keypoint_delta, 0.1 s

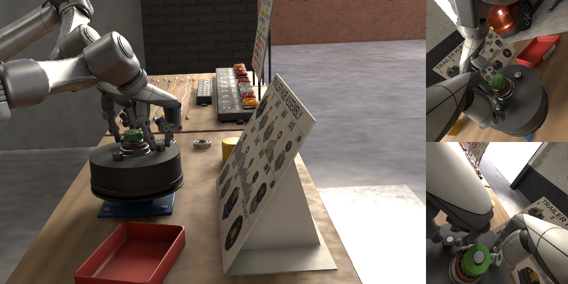R -132 346 1110, 0 100 0, 78 0 63, 8, tips 16 34 134, 16 69 136, 7 47 80, -11 44 71. L -219 346 1160, 0 100 1, -87 0 49, 8, tips 16 -34 134, 16 -70 136, 7 -47 80, -11 -44 71. Base. Camera 487, -1 30 95, 100 4 0

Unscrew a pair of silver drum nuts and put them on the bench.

R500501499507500505495500494t500508497i501490497m500500498r500500498 L501500500506500495491500503t501487496i502515495m500500496r500500497 B500500500
